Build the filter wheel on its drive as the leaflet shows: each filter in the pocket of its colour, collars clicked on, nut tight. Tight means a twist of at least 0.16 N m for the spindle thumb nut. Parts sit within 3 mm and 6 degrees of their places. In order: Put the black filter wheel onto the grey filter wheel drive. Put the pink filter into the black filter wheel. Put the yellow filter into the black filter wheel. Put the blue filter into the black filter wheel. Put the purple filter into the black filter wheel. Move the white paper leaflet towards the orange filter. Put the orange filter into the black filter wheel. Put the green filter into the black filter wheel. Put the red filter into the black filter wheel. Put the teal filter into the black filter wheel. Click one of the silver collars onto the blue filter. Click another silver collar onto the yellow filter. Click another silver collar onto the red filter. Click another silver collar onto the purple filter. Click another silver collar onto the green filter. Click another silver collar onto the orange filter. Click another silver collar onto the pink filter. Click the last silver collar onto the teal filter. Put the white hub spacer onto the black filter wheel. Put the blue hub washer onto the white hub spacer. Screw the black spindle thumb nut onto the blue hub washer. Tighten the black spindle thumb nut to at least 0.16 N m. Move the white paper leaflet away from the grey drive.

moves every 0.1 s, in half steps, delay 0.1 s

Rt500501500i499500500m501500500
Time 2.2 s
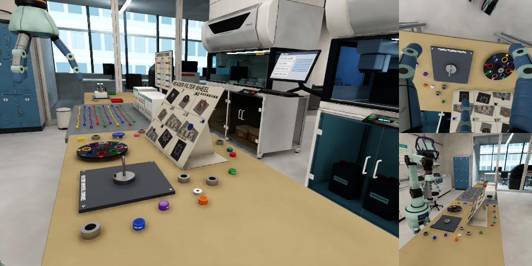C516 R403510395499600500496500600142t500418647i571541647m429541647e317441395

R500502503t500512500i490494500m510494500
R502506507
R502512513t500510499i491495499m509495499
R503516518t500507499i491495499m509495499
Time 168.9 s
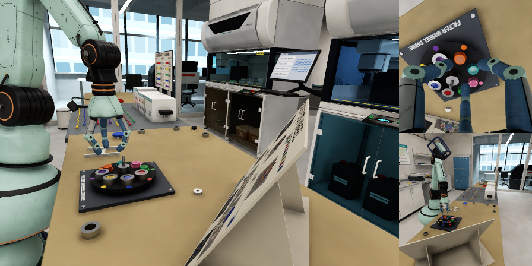C516 R435559411500600499550501587048t500468647i527516646m472516647e373441438

R511506606503504500500
R515506607
R518508607503502500500
R519508605504502498500
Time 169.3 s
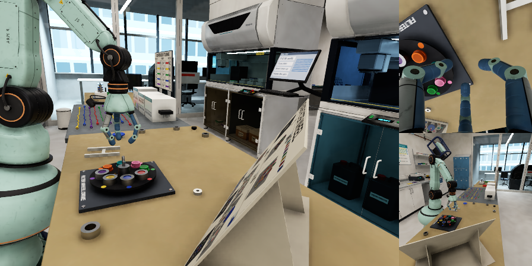C516 R438560434500600498551502586049t500468647i528516646m472516647e372441435

R518508607506502500500
R519508605504504501500
R519508605
R517508605503502500500
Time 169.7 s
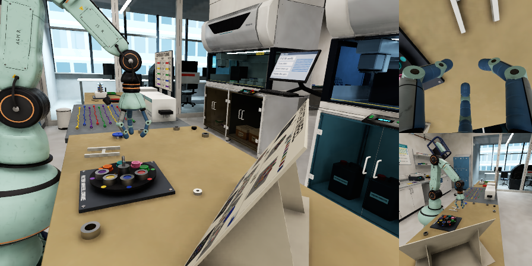C516 R442562457500600499553501585049t500468647i528516646m472516647e380442436

R515508607503502500500
R511508606503502500500
R507508607503504500500
R500508606
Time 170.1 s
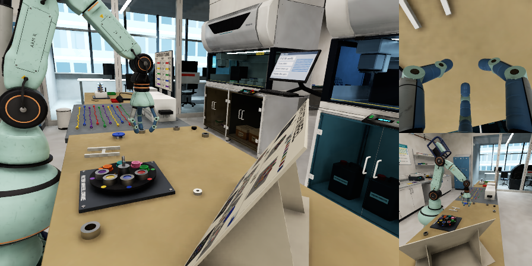C516 R445563480500600499555501584049t500468647i528516646m472516647e390445443

R493508605503502500500
R484508606503502500500
R477508605
R470508601502502501500
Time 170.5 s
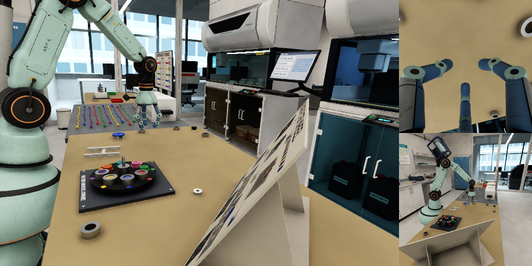C516 R444565503500600499557501582049t500468647i528516646m472516647e396449453

R462508597502504501500
R459508586
R461506572
R468504552
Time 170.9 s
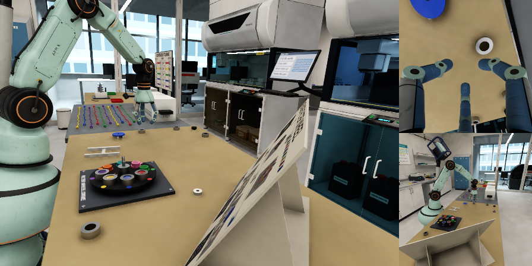C516 R437566524500600499558501581049t500468647i528516646m472516647e398454464

R477504533
R488502516
hold
R500500500
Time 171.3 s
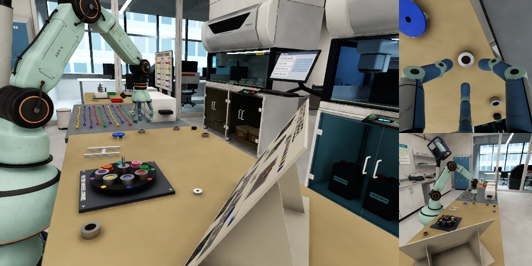C516 R431567532500600499558501581049t500468647i528516646m472516647e397456468

hold
R500504500
R500516500
R498532499
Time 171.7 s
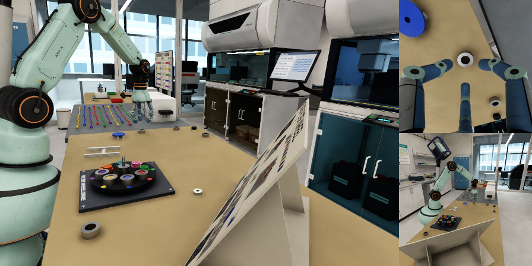C516 R431567532500600500558500581049t500468647i528516646m472516647e397456468

R498544499
R500546500
R500540500503500500500
R500528500
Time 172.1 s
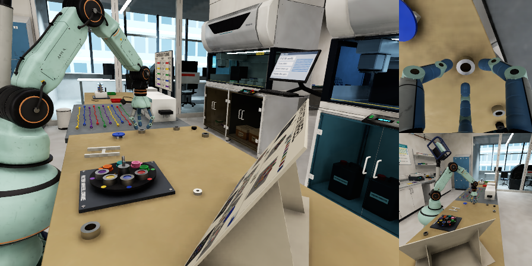C516 R431575532500600499558501581049t500468647i528516646m472516647e399459472

R500514500
hold
hold
Rt500505500i496498500m505498500
hold
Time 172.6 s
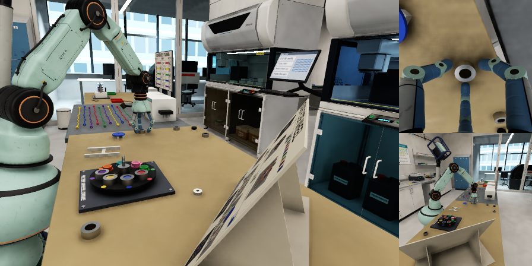C516 R431579532500600501558500581049t500468647i528516646m472516647e400460473

Rt500505500i496498500m505497500
Rt500505500i496498500m505497500
Rt500505500i496498500m505497500
Rt500505500i496498500m505497500
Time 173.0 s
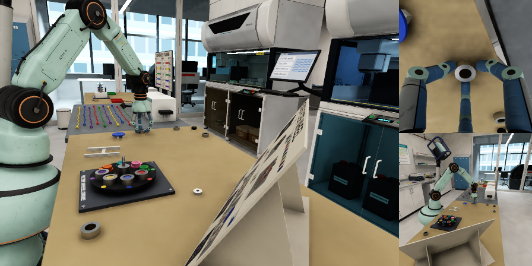C516 R431579532500600501558499581037t500474647i524514646m478513647e400460473

Rt500501500i496498500m501499500
Rt500507497i492495497m509495496
Rt500518491i478487488m523486486
Rt500527484i468481477m534481475
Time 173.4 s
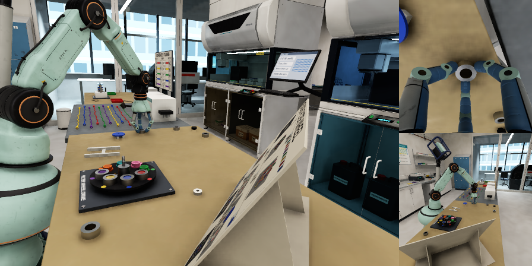C516 R431579532500600501558499581031t500477646i521512647m480511647e400460473

R500498500t500522489i473485483m528484482
R501484496
R503468487t500520490
R509464460
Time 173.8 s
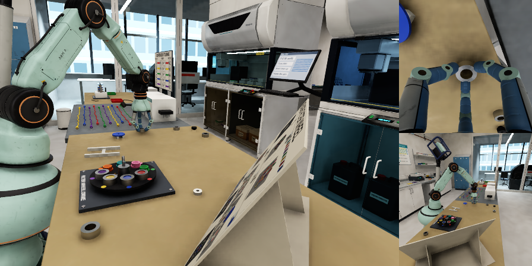C516 R431577531500600501558500581029t500479645i521512646m481511646e400459472

R517466432
R523474411500502500500
R526484398t500522489i472484482m529484481
R527490393497502500500t500524487i469482479m532482478
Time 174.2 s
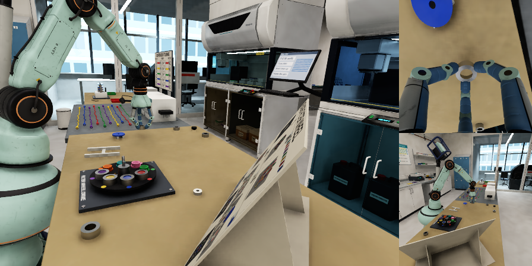C516 R435570515500600501559499581029t500479645i520512646m481511646e397453461

R526492395497504500500t500527485i466481475m535480474
R526492398t500528484i464480473m536479472
R527492393498504499500
R527492393
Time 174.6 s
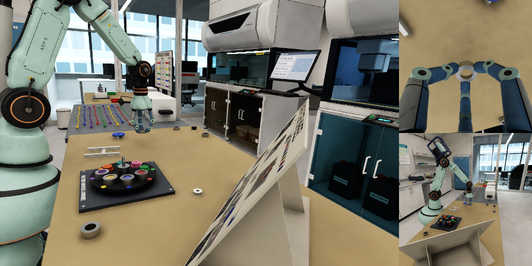C516 R441568492500600501561499580028t500479645i520512646m481511646e394447449

R526492395497502500500
R527490393497504500500
R527490393
R527492393497502500500
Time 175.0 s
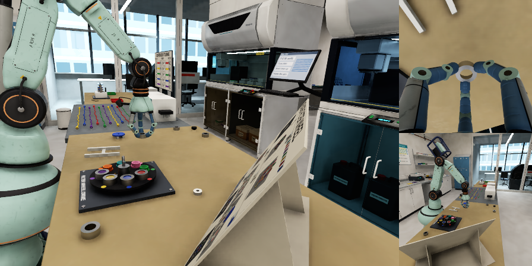C516 R446566468500600502563499578028t500479645i520512646m481510646e390444441

R527492393497504500500m537481472
R529492395
R529492392496502499500
R529492392496504499500
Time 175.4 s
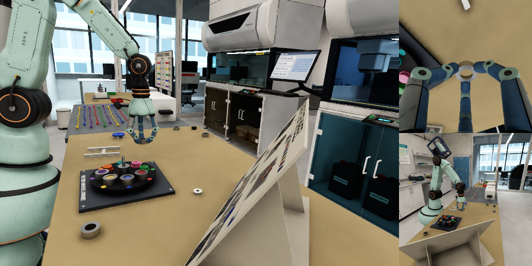C516 R452564445499600502564499577028t500479645i520512646m481511646e388443437

R529492395
R529492392498502499500
R526494395497502500500
R526502403497502500500
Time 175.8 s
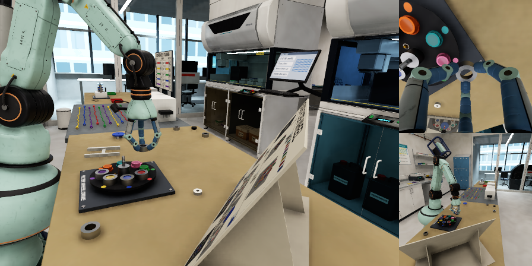C516 R457563422500600502566499575028t500479645i520512646m481511646e391444435

R523512416
R514524448
R508528475
R504518493t500525486i467482476m535482475
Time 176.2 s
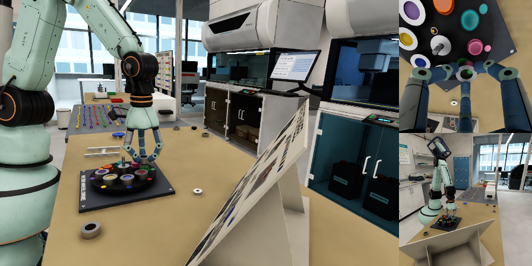C516 R461566407500600501566499575028t500479645i520512646m481511646e399446430

R501506498t500520490i473485483m529485482
Rt500519491i473486484m528486483
hold
hold
R501504498
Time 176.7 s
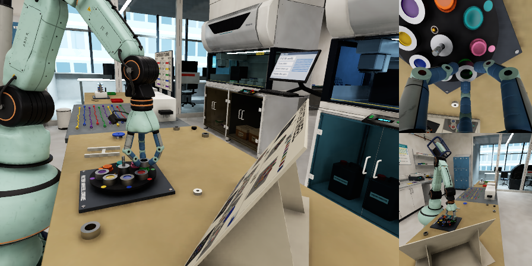C516 R461568406500600501566500575029t500479646i520512646m481511646e401447430

R501506496
R501510496
R500514500
R499514502
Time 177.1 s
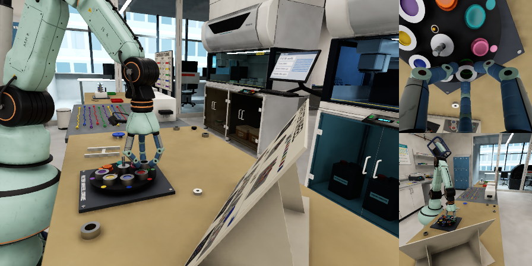C516 R461569406500600500566500575029t500479646i520512646m481511646e402447429

R500514500
R501516498
R500518500
R500522500t500523488i469484480m531484479
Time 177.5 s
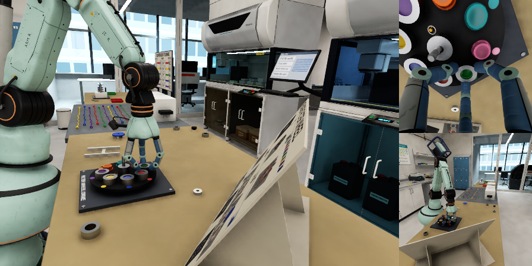C516 R461572406500600501566500575029t500479646i520512646m481511646e404448429

R500528500t500526486i468481478m533481476
Rt500529483i465480474m536479472
Rm535479473
hold
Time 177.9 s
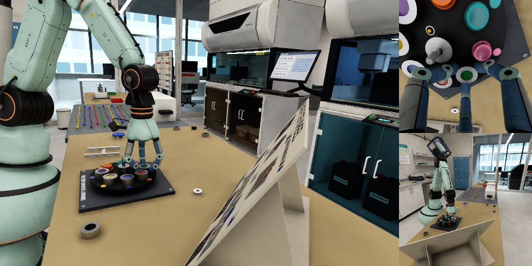C516 R461573406500600500566500575028t500480645i521511645m482511645e405448429

Rt500528484
hold
R500508500
R500496500t500522489i472484483m528484482
R500496500t500508497i489494496m511494496
Rt500499499i500501500m500501500
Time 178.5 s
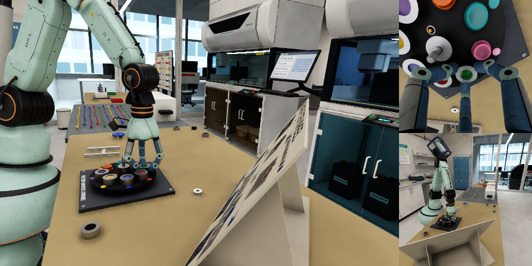C516 R461572406500600500566500575029t500479646i521511646m481511646e404448429

Rt500498499i502502500m498502500
R500500500t500497499i503502499m497502499
Rm498501500
hold
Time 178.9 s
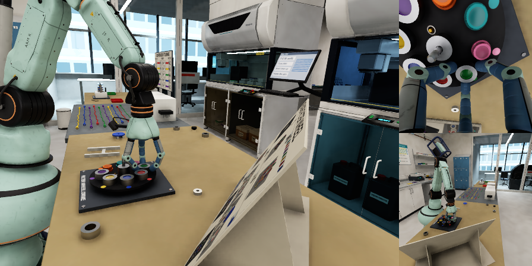C516 R461572406500600501566500575036t500475645i524513645m478513645e404448429

Rt500498501i501501501m497502501
R500496500t500497501
R500482500t500497501i501501501m497502500
R502468504t500495501i503502501m496502500
R503462521
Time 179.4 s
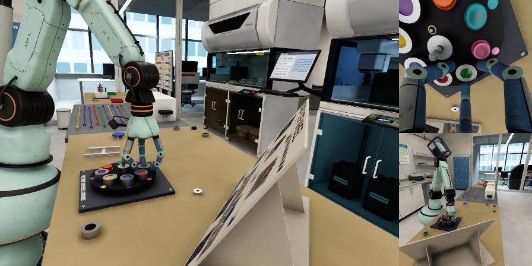C516 R461570406500600501566500575041t500472646i525514646m475514646e403447429

R503464545500502500500t500497500
R505476571t500498500
R506488593500502500500
R508496603500504500500
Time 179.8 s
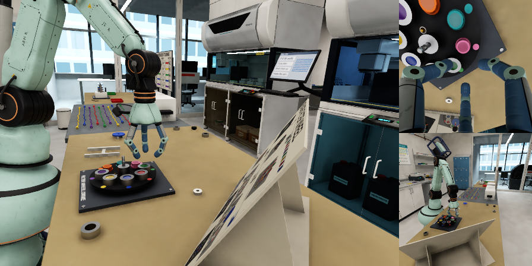C516 R462563415500600500567500574048t500468646i528516647m472516646e397445433

R508502606502506501500
R508504609503508500500
R508504609503506500500
R507504607503506500500
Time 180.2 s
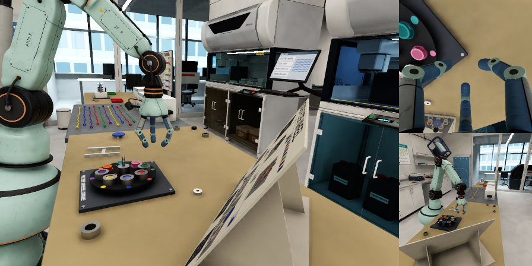C516 R464563438500600499570501571049t500467646i528516647m472516646e396446437

R508504606503508500500
R508504606503508500500
R508506609503506500500
R508506609503506500500
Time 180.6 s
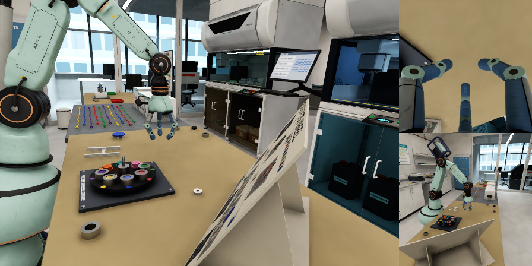C516 R466564461500600499574500567049t500467646i528516647m472516646e400448442

R510504607502506501500
R508504606502506501500
R508506606503506500500
R508504606503506500500
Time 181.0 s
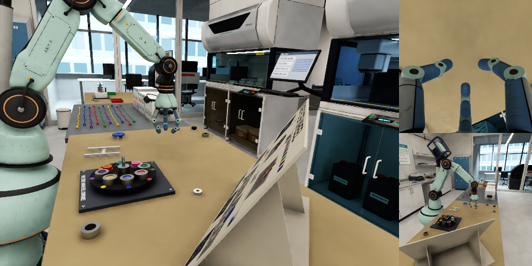C516 R468565485500600499577501564049t500467646i528516647m472516646e406452451

R508504606503508500500
R510504607503508500500
R508504606503506500500
R508506606501506498500
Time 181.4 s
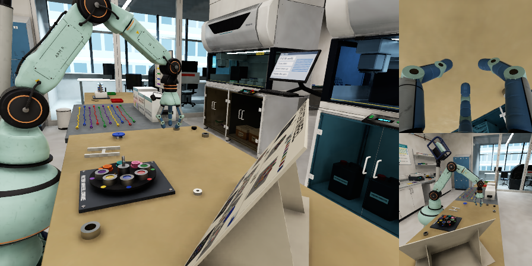C516 R470565508500600500580500559049t500467646i528516647m472516646e411459461

R508506606500506500500
R508504606502506501500
R508504603503506500500
R507504594
